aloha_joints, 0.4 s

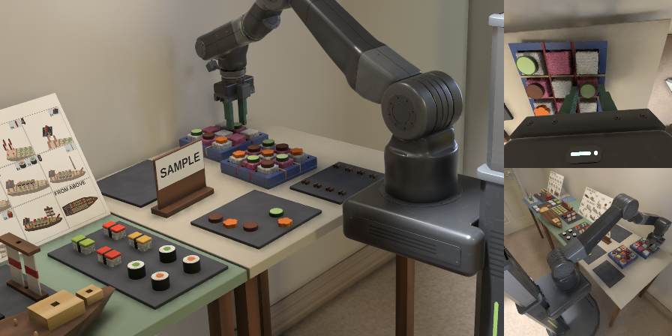R joints 9 70 43 0 67 -9, 740 -174 55, 0 1 -100, 0 -100 -1, 38. Torso joints 491. Base. Camera -763 1358 800, 64 -67 -38, -74 -67 -6
[0.159, 1.216, 0.757, 0.006, 1.169, -0.161, 0.35, 0.491, 0.000, 0.000, 0.000]

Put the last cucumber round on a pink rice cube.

[0.156, 1.181, 0.769, 0.005, 1.190, -0.158, 0.35, 0.491, 0.000, 0.000, 0.000]
